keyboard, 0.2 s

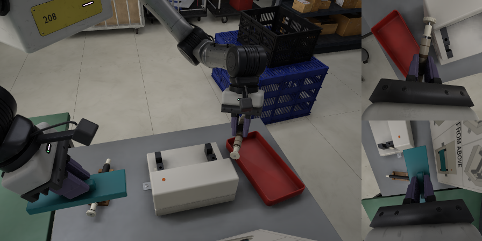R -178 356 242, 41 91 9, 21 0 -98, 13. L 148 460 469, -1 92 -40, -94 13 32, 16. Base. Camera 583, -1 67 74, 100 1 0

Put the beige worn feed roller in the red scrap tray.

R> x13 L> d19 f1 w4 q8 j1 x16
